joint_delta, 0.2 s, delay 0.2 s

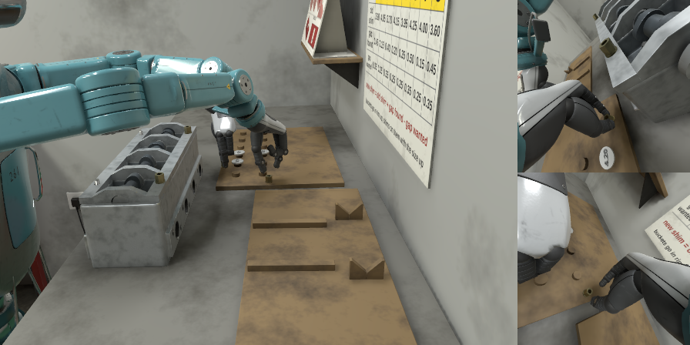R joints 113 13 -107 62 89 -48 28, 696 -45 58, 0 0 -100, 90 43 0, 13, tips 15 27 124, 15 66 125, 6 44 74. L joints 105 20 -94 62 123 -65 -55, 605 45 48, 0 0 -100, -1 100 0, 2, tips 15 -35 124, 16 -59 125, 7 -45 62. Torso joints 204. Base. Camera 453 -975 430, 21 90 -38, 97 -24 -4

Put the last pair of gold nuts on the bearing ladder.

R486490496495486511512501t500500500i499501500m500500499 L500500500500500500500498t501490497i502510497m500501501 B500500500
